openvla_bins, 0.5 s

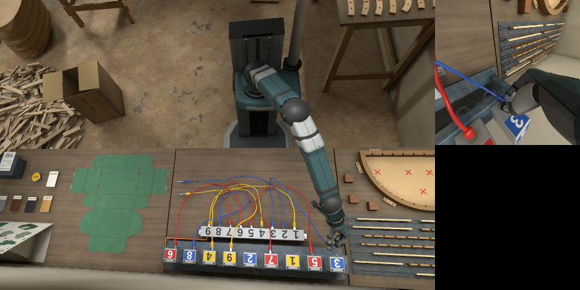R 465 414 1109, -26 92 30, 94 18 28, 2, tips 14 36 124, 16 59 126, 7 46 62. Base. Camera 1388, -14 -37 -92

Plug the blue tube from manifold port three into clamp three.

128 128 128 128 128 128 0 128 128 128 128 128 128 128 128 128 128 128 128
